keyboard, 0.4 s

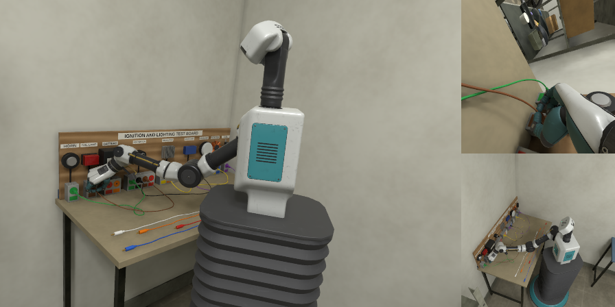R -530 515 1200, -36 87 33, -68 0 -73, 0, tips 19 37 104, 20 51 106, 6 45 63, -10 42 56, -22 42 51. Base. Camera 555, 3 22 97, 99 -12 0

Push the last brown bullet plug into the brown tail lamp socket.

> a3 r1 w2
